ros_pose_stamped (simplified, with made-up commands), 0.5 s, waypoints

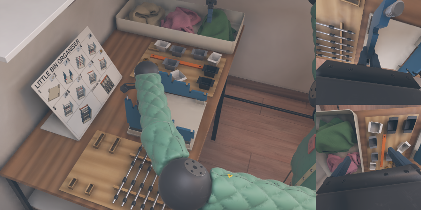R 560 -690 259, 0 0 -100, 0 100 0, 110. L 744 -112 145, -1 0 -100, -14 -99 0, 10. Camera 554 723 1105, 12 -67 -73, -98 -18 0
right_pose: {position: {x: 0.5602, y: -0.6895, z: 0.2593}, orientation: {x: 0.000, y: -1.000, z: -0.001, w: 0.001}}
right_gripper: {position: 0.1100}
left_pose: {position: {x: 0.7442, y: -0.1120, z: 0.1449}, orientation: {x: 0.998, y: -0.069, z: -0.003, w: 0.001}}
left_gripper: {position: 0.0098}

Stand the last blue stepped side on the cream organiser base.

right_pose: {position: {x: 0.5599, y: -0.6897, z: 0.2593}, orientation: {x: -0.001, y: -1.000, z: -0.001, w: 0.001}}
left_pose: {position: {x: 0.7455, y: -0.1091, z: 0.1386}, orientation: {x: 0.998, y: -0.070, z: -0.001, w: 0.000}}
left_gripper: {position: 0.0000}
